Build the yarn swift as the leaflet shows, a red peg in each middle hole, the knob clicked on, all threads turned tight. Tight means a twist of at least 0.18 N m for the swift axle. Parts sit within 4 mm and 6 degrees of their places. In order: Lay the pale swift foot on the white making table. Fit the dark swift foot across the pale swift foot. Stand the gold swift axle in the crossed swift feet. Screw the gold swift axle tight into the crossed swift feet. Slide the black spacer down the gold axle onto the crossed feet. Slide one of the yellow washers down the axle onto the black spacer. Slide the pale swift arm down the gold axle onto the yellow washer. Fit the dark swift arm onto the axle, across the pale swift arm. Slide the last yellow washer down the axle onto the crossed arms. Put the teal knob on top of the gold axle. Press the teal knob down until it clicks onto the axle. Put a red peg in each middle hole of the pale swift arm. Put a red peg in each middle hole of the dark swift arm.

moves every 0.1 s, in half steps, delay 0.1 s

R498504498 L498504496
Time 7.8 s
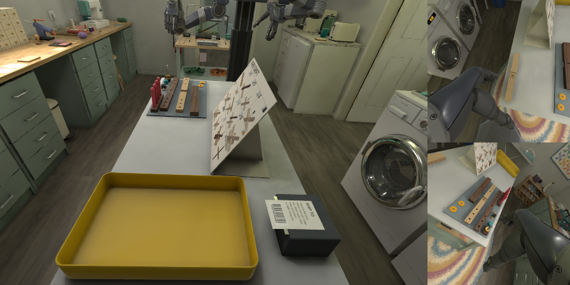C536 R442549603500600500504500400096t515488623i521606624m504606625r487607622l472604602e435554680 L564539579449586503445465576096t515512623i521394624m504394625r487393622l472396602e645510614

hold
Ri501500500r500489501l500498501
Ri502500500m501500500r500458494l502476507
Ri502500500m502500500r502437467l506446496
Rm502500500r503451448l507440468
Rl505463455
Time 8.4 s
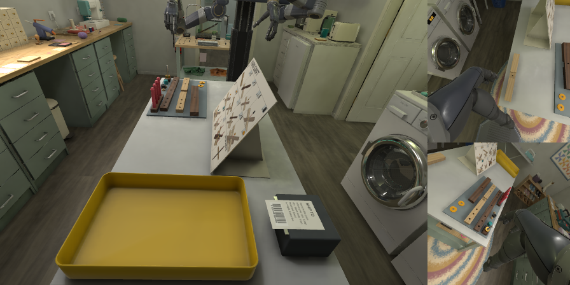C536 R442549603499600500504500400096t515488623i523605624m506606625r489542589l477548596e435554680 L564539579449586503445465576096t515512623i521394624m504394625r487393622l472396602e645510614

Rl501490466
Rl500500486
Rr500500495l500501494
R497504494
R497502490500498500500r500500498
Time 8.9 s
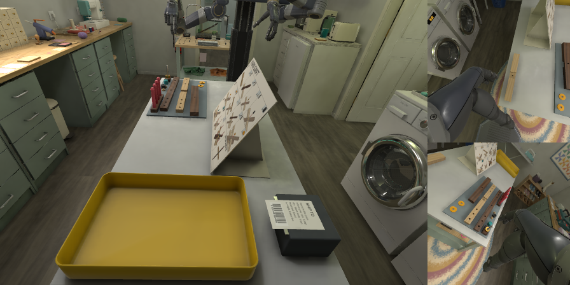C536 R442549603499600500504500400096t515488623i523606624m506606625r490540567l479539560e435554680 L564539579449586503445465576096t515512623i521394624m504394625r487393622l472396602e645510614

R500500484498496500500r500500499
R503496475494492503500e498498484
R504494465492490503500e500504470
R507492457493486505500e501504460
R512492448491484505500e502502451
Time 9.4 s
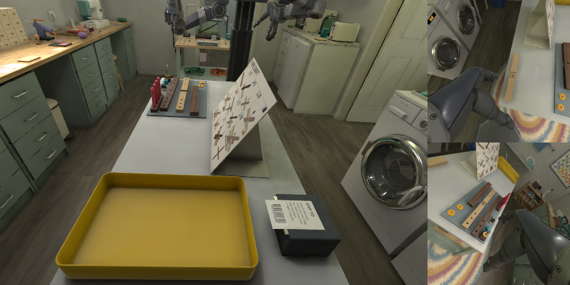C536 R443547596497600495512496401096t515488623i523606624m506606625r490540566l479539560e435555673 L564539579449586503445465576096t515512623i521394624m504394625r487393622l472396602e645510614

R517490442489482505500e506504447
R523490437489478505500e509506439
R528490430487476506500e514506432
R533490424487476506500e521508425
R541490421487474506500e529508422
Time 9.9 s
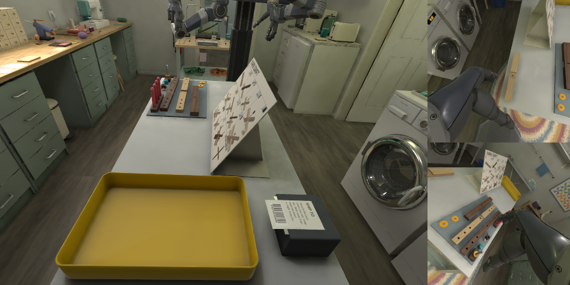C536 R450543578494598483533486407096t515488623i523606624m506606625r490540566l479539560e439558655 L564539579449586503445465576096t515512623i521394624m504394625r487393622l472396602e645510614

R549494420487472506500e537510419
R557500419486472504500e545512420
R567504418486472504500e553512421
R575508419487470506500e561510422
R583514420489470505500e570512425
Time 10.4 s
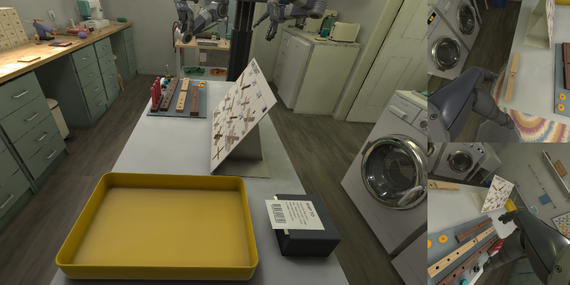C536 R468542556496595470557478421096t515488623i523606624m506606625r490540566l479539560e452562633 L564539579449586503445465576096t515512623i521394624m504394625r487393622l472396602e645510614

R592520425490468503500e576512431
R601528432493468505500e583512438
R605534437493468505500e588512445
R610542445495468505500e593514455
R613550454497470506500e594514465 L496502498
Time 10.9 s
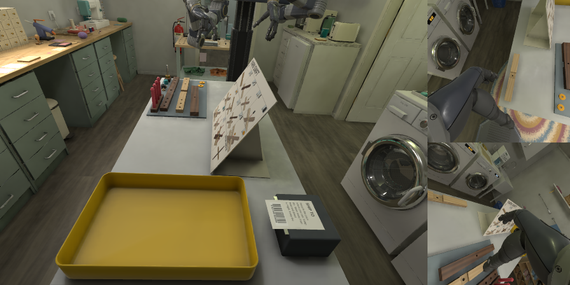C536 R496549538502593463579476444096t515488623i523606624m506606625r490540566l479539560e475566617 L564539579449586503445465576096t515512623i521394624m504394625r487393622l472396602e645510614

R615558464497470510500e593514473
R614562472499470510500e592514481
R613568483501470512500e589514489
R608570491499470512500e584514498 L498502496
R603570500499470512500e581514504
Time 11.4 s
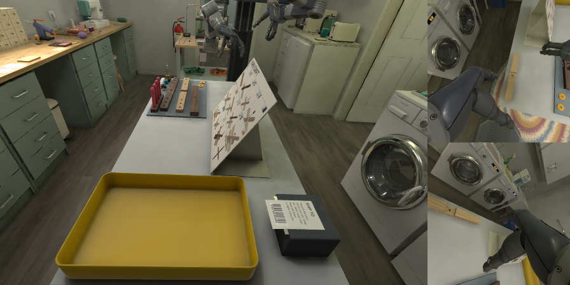C536 R528566532503593464594485469096t515488623i523606624m506606625r490540566l479539560e498570613 L564539579449586503445465576096t515512623i521394624m504394625r487393622l472396602e645509614

R596568509501472512500e574512509
R586564514501474512500e566510512
R576558515501476512500e560510513
R566552516501478510500e552508514
R554544518501480508500e544508515
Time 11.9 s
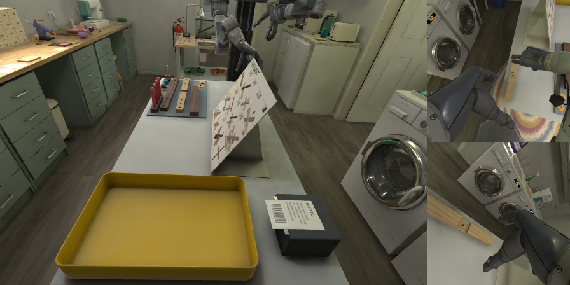C536 R551582536501594465600496493096t515488623i523606624m506606625r490540566l479539560e514572616 L564539579449586503445465576096t515512623i521394624m504394625r487393622l472396602e645509614

R542536515501484506500e536506514
R532530512500490504500e527506511
R521520506500494504500e519502508
R508512501500496502500e513500505
hold
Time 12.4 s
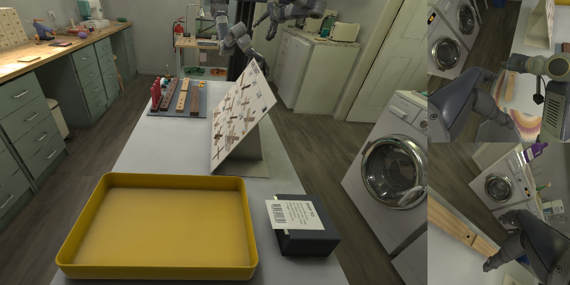C536 R559588539500594466600500502096t515488623i523606624m506606625r490540566l479539560e519573618 L564539579449586503445465576096t515512623i521394624m504394625r487393622l472396602e645509614

R498504498
hold
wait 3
R497506494
hold
hold
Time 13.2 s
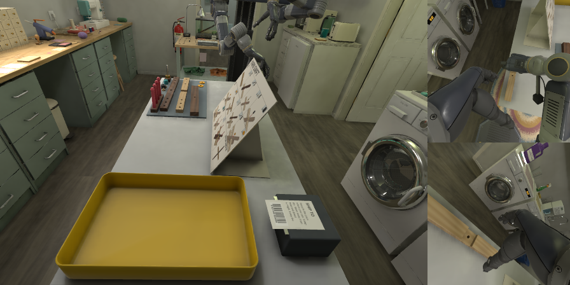C536 R559588539501594466600500502096t515488623i523606624m506606625r490540566l479539560e519573618 L564539579449586503445465576096t515512623i521394624m504394625r487393622l472396602e645509614

hold
R498516496t500505501i500491501m500494500
R498528496t500512501i500485501m500488500
R498542498t500512501i501487500m500488500
R498548498t500513500i501489500m500488500
R498546498t500512500i500495500m500488500
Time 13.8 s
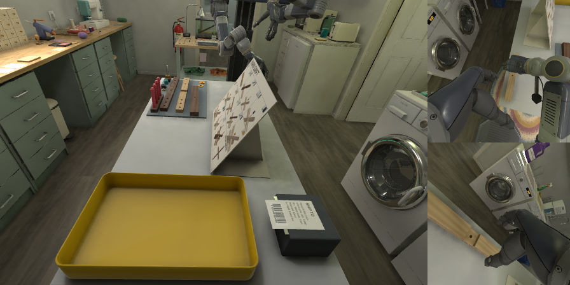C536 R559594539501594466600500502077t515500624i524590625m506594625r490540566l479539560e518576620 L564539579449586503445465576096t515512623i521394624m504394625r487393622l472396602e645509614

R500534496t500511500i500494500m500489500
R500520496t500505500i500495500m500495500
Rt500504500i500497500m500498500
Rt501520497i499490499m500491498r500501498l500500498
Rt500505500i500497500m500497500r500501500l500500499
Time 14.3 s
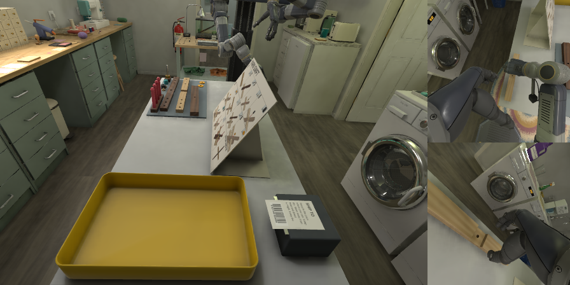C536 R559600539501594466600500502054t515513624i524582625m506582625r490540566l479539560e518577621 L564539579449586503445465576096t515512623i521394624m504394625r487393622l472396602e645509614

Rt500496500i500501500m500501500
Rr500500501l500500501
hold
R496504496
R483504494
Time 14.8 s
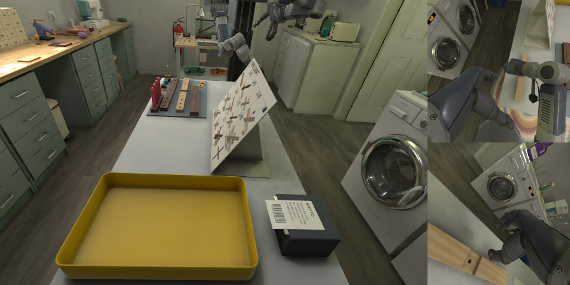C536 R559600539501594466600500502053t515513624i524581625m506581625r490540566l478539560e518577621 L564539579449586503445465576096t515512623i521394624m504394625r487393622l472396602e645509614

R469504492
R450502486502500498500
R438502483
R444504485
R460504489
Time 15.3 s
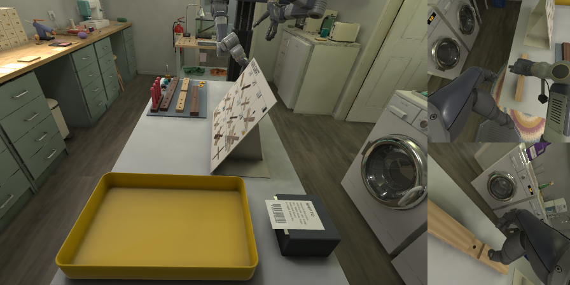C536 R548599537501594466600499502053t515513624i524581625m506581625r490540566l478539560e513576619 L564539579449586503445465576096t515512623i521394624m504394625r487393622l472396602e645509614

R479504492
hold
hold
hold
R499520490500500502500
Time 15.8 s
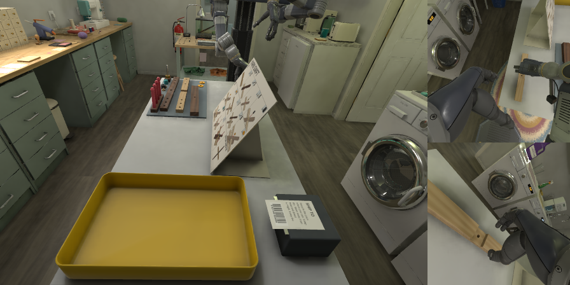C536 R544599536501594466600499502053t515513624i524581625m506581625r490540566l478539560e512576619 L564539579449586503445465576096t515512623i521394624m504394625r487393622l472396602e645509614

R498536484
R498548480
R500550480
R500544482
R498534486t500505500i500496500m500496500
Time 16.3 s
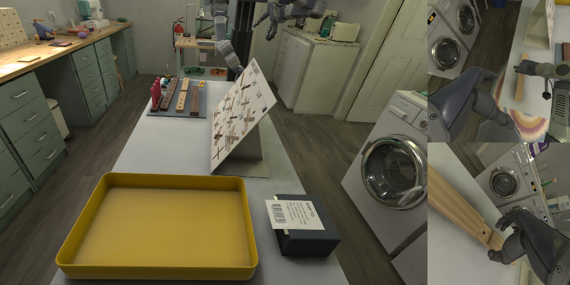C536 R544610532501594466600500502053t515513624i524581625m506581625r490540566l478539560e511575618 L564539579449586503445465576096t515512623i521394624m504394625r487393622l472396602e645509614

R499522490t500506500i500495500
Ri500495500m500495500
Rt500504500i500495500m500495500
Rt500503500i500495500m500496500
R498506496t500503500i500496500m500496500
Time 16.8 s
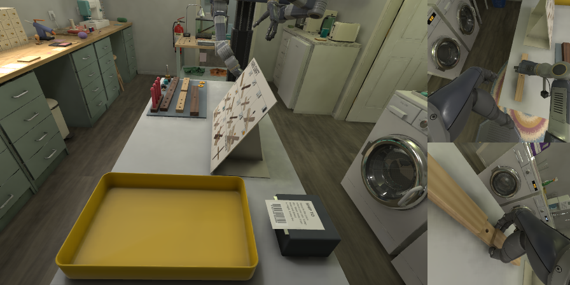C536 R544612531501594466600500502039t515520624i524574625m506574625r490540566l478539560e511574618 L564539579449586503445465576096t515512623i521394624m504394625r487393622l472396602e645509614

Rt500503500i500496500m500496500
Rt500499500i501500500m500501500
R498504496t501513498i499494499m500495499r500500499l501500499
R498496496t502527493i499487497m500488496r500500497l501500497
R498484496t503537487i498481495m500482494
R500474496t502528491i498485496m500486495r500500497l501500497
R500472496t502523493i498487497m499488496r500500497l501501497
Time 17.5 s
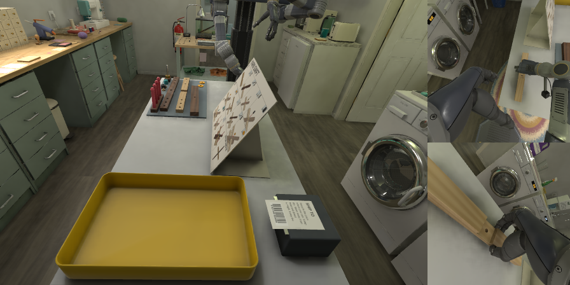C536 R544609531501594466600500502034t516523624i524572625m507572625r490540563l479539556e511574617 L564539579449586503445465576096t515512623i521394624m504394625r487393622l472396602e645509614

R500468496t502525492i498486496m499487495
R498468496t502529490i499484496m499486495r500500497l500500498
R498482496t503533488i499482495m500484494l500500498
R498496496t503535487i498482495r500500497l500500498
Rl500501498
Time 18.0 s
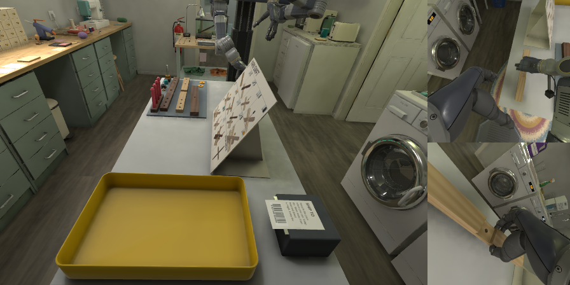C536 R544602531501594466600500502034t516523624i524572625m507572624r491540559l479540553e511573616 L564539579449586503445465576096t515512623i521394624m504394625r487393622l472396602e645509614

Rr499501498
R500502498
R500492498e513492505 L498492498e517490510
R498476496t503534487r500501499l500501499e512476503 L498476496e517474510
R498462496e508464501 L498462496e517460510
R498456498e506460501 L496456498e515456510
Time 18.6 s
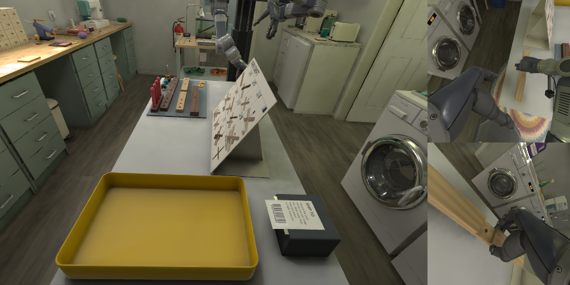C536 R544598531501594466600500502034t516523624i523572625m507572624r490541557l478541551e512568616 L564535579449586503445465576096t515512623i521394624m504394625r487393622l472396602e645504614

R498454496r500502499e506458501 L496454498e515456510
R498462496e506460503 L498464496e517460510
R500480496e507470505 L498480496e522470512
L498496496
hold
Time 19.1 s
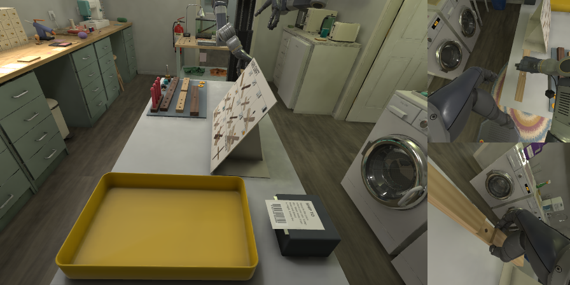C536 R544588531501594466600500502034t516523624i523572625m507572624r490543556l478542551e512558616 L564525579449586503445465576096t515512623i521394624m504394625r487393622l472396602e645495614

hold
R498500496
hold
hold
L495498495498502500500
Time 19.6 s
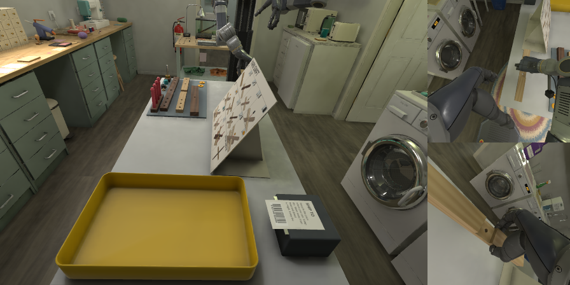C536 R544589531501594466600500502034t516523624i523572625m507572624r490543556l478542551e512559616 L564525579449586503445465576096t515512623i521394624m504394625r487393622l472396602e645496614

L491490493496508502500e517510508
L485480490495514505500e515520504
L482474486491518505500e512530501
L482464482485522508500e512536501
L483456478481524510500e512540501
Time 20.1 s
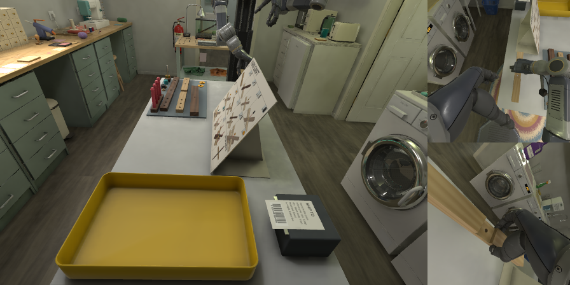C536 R544589531501594466600500502034t516523624i523572625m507572624r490543556l478542551e512559616 L561520577447584504455468584096t515512623i521394624m504394625r487393622l472396602e644501612

L489450473479526511500e506542499
L496444468477528511500e502550498
Re507504505 L506442463473526509500e500560498
L519444457469524510500e498566500
L535448454469520510500e492570501
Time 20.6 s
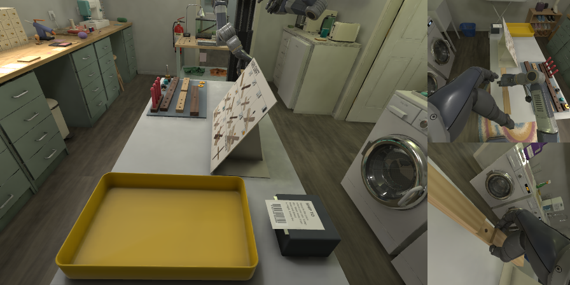C536 R544588531501594466600500502034t516523624i523572625m507572624r490543556l478542551e512559616 L561504570439580500480485597096t515512623i521394624m504394625r487393622l472396602e640515610

L552458447469516508500e488574503
L570474441470510504500e485574506
L585490438472504501500e481574510
L597512438476500499500e477574513
L610536439479498494500e476572517
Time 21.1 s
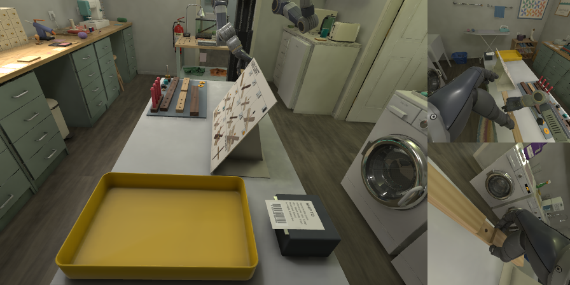C536 R544588531501594466600500502034t516523624i523572625m507572624r490543556l478542551e512559616 L580496554435575485491512599096t515512623i521394624m504394625r487393622l472396602e633534610

L616562442485494490500e474570519
L621586451490492487500e475566523
L619608464498492486500e473562525
L614624476502492484500e475556527
L605638490508494481500e475552529
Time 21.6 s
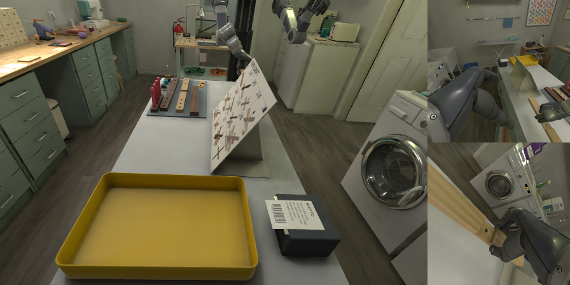C536 R544589531501594466600500502034t516523624i523572625m507572624r490543556l478542551e512559616 L613517542444579475488522597096t515512623i521394624m504394625r487393622l472396602e623552616

L597644503512496480500e479546529
L584646516514498480500e481540528
L574642528516500482500e483536528
L561632535516502484500e487530526
L549618539516502486500e491526523
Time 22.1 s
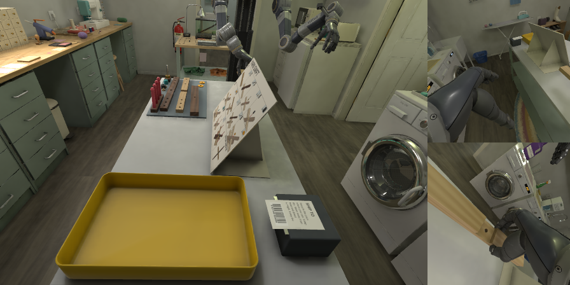C536 R544588531501594466600500502034t516523624i523572625m507572624r490543556l478542551e512559616 L638556546457589484488512599096t515512623i521394624m504394625r487393622l472396602e616563624

L539602538517502488500e492520519
L528584535513504490500e496514515
L519566528511504493500e499512512
L513546521507502495500e503506508
L505526511506502497500
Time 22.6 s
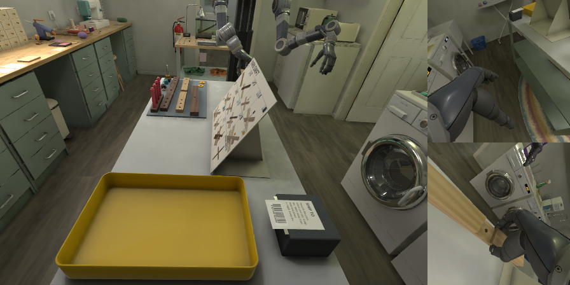C536 R544589531501594466600500502034t516523624i523572625m507572624r490543556l478542551e512559616 L647579556465594496492501600096t515512623i521394624m504394625r487393622l472396602e613568629

L500510502
hold
hold
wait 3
L495504495
hold
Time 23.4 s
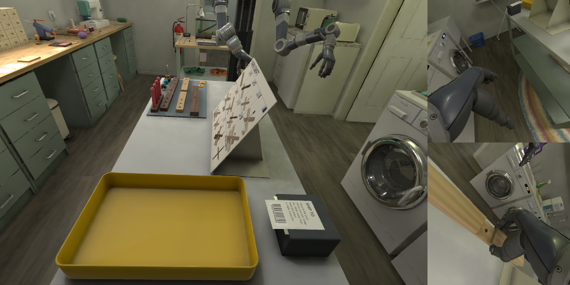C536 R544589531501594466600500502034t516523624i523572625m507572624r490543556l478542551e512559616 L648581557466594498493500600096t515512623i521394624m504394625r487393622l472396602e613568629

hold
R498502498
R495500505502504500500
R492496515502510500500
R489490527502518500500
